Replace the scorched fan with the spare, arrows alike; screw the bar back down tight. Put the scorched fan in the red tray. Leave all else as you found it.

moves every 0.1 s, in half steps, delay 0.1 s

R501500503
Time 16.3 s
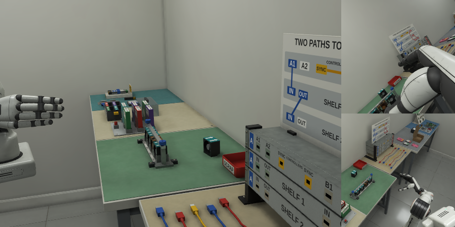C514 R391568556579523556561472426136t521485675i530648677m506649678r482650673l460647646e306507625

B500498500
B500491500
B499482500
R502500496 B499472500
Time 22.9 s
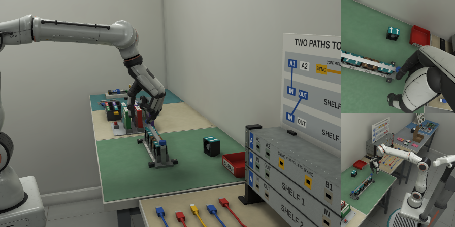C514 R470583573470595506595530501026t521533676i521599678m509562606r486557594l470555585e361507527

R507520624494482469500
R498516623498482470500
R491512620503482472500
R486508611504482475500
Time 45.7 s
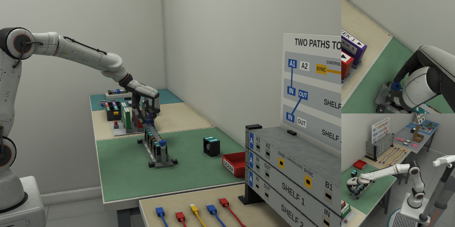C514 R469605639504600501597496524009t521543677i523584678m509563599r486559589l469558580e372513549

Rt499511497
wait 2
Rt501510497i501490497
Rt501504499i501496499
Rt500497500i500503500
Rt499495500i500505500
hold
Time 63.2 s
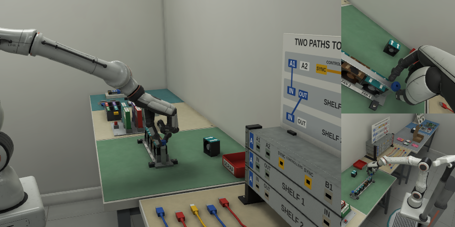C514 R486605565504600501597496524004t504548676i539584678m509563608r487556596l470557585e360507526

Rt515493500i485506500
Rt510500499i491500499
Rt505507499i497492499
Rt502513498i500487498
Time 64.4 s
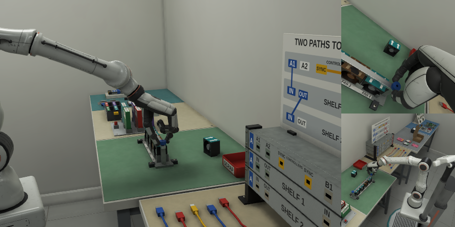C514 R486605565504600501597496524005t512547676i531584678m509563608r487556596l470557585e360507526

Rt500516497i501486496
Rt497504500i504498500
Rt497501500i504501500
Rt496499500i505503500
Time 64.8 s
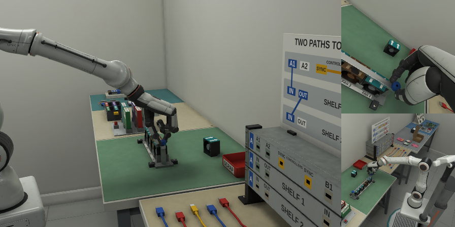C514 R486605565504600501597496524000t505550677i537579678m509563608r487556596l470557585e360507526

Rt499497499i502504500
Rt505494499i496507500
Rt513491500i488508500
Rt516492500i484507500
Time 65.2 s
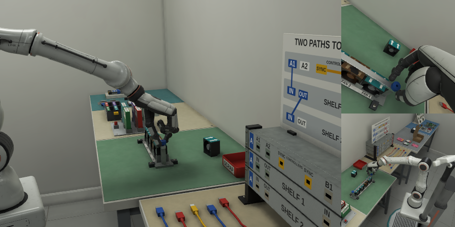C514 R486605565504600501597496524007t506546676i537586678m509563608r487556596l470557585e360507526

Rt512497500i488502500
Rt506504499i494496499
Rt503511498i500489498
Rt502514497i501487497
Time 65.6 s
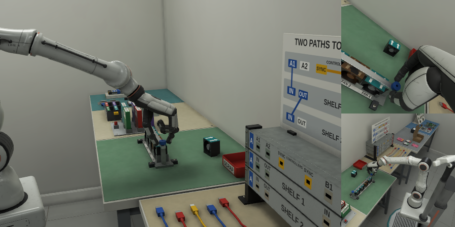C514 R486605565504600501597496524011t521543675i522588678m509563608r487556596l470557585e360507526

Rt499512498i502487497
Rt498512498i503488497
Rt497512497i504488496
Rt496513497i505487496
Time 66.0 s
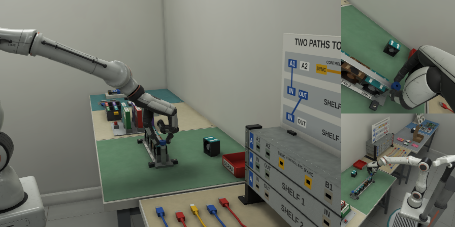C514 R486605565504600501597496524008t520545676i524586678m509563608r487556596l470557585e360507526

Rt496514497i505486496
Rt496515497i505486496
Rt498516498i504486497
Rt500516498i502486497
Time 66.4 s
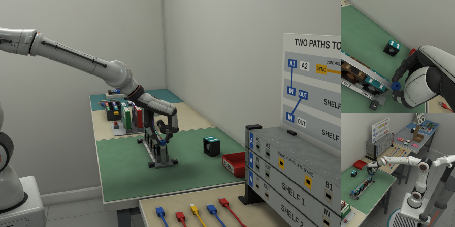C514 R486605565504600501597496524004t510548676i533582678m509563608r487556596l470557585e360507526

Rt502515498i500487497
Rt497502500i503500500
Rt496499500i504503500
Rt497498500i503505500
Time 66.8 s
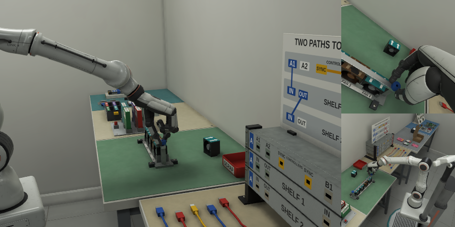C514 R486605565504600501597496524000t504550676i538578678m509563608r487556596l470557585e360507526

Rt502495499i498507500
Rt509492500i491509500
Rt516492500i486508500
Rt515494500i487505500
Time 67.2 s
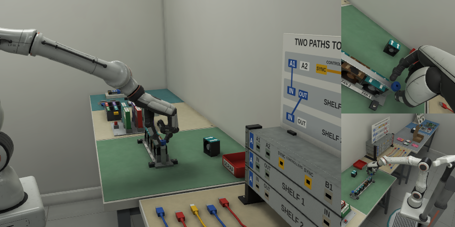C514 R486605565504600501597496524010t509544676i533588678m509563608r487556596l470557585e360507526

Rt509501499i492498499
Rt504509498i498491498
Rt502514498i501486498
Rt498512498i501487498
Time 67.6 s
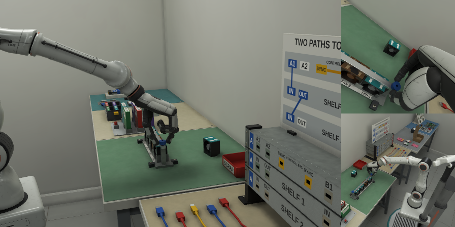C514 R486605565504600501597496524009t521544675i523587677m509563608r487556596l470557585e360507526

Ri502488497
Rt497512497i503488496
Rt497513497i505488496
Rt496514497i505487496
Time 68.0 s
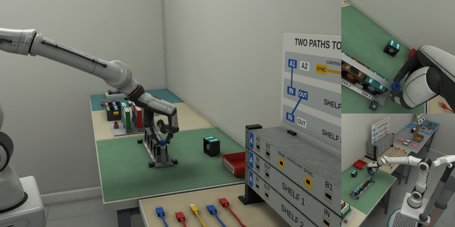C514 R486605565504600501597496524008t518545676i525586678m509563608r487556596l470557585e360507526

Rt496515497i505487496
Rt497516497i504486496
Rt499516498i503486497
Rt501516498i501487497
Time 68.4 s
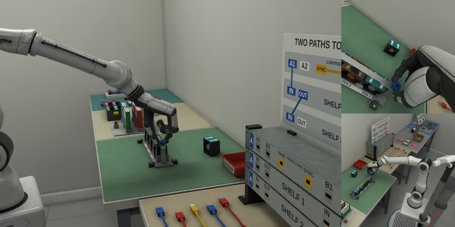C514 R486605565504600501597496524002t509548676i533581677m509563608r487556596l470557585e360507526

Rt497503500i503499500
Rt496500499i504502500
Rt496499499i505504500
Rt499497500i501505501
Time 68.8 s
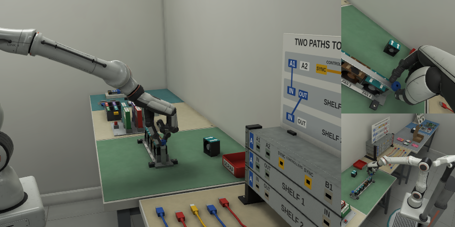C514 R486605565504600501597496524000t504550676i539580678m509563608r487556596l470557585e360507526

Rt506493500i494508500
Rt514491500i487508500
Rt516493500i485506500
Rt511498500i489501500
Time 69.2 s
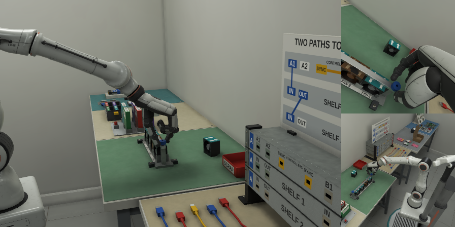C514 R486605565504600501597496524013t513542676i530589678m509563608r487556596l470557585e360507526

Rt506506499i496494499
Rt503512498i500488498
Rt502513497i501487497
Rt499512498i502488497
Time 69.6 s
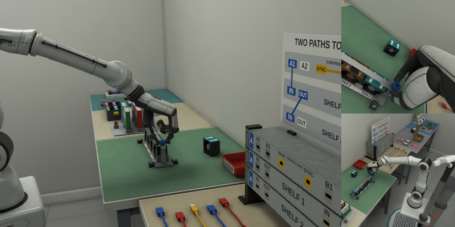C514 R486605565504600501597496524009t521545676i523586678m509563608r487556596l470557585e360507526

Rt497512497
Rt496512497i504488496
Rt496513497i505487496
Rt496514497i506486496
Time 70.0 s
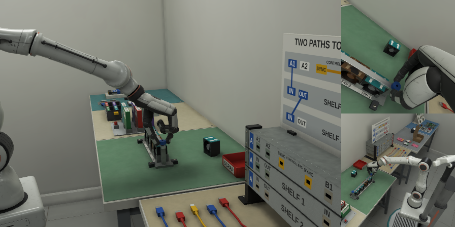C514 R486605565504600501597496524008t517545676i525586678m509563608r487556596l470557585e360507526

Rt497516497i505486496
Rt498516498i504486497
Rt500516498i502487497
Rt502515498i500488497
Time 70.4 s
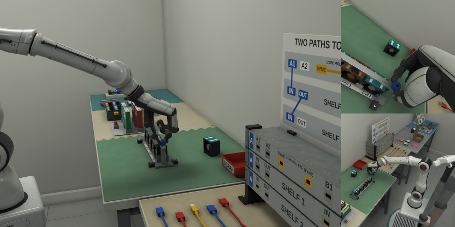C514 R486605565504600501597496524001t508549676i535580678m509563608r487556596l470557585e359507526

Rt496502500i503501500
Rt495499499i504504500
Rt497498499i503505500
Rt503494500i497507500
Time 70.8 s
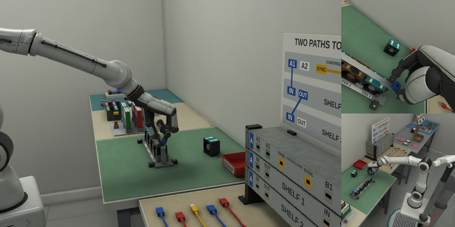C514 R486605565504600501597496524000t503550676i540581678m509563608r487556596l470557585e360507526

Rt511491500i489509500
Rt516492500i485508500
Rt514496500i488503500
Rt508503499i494496499
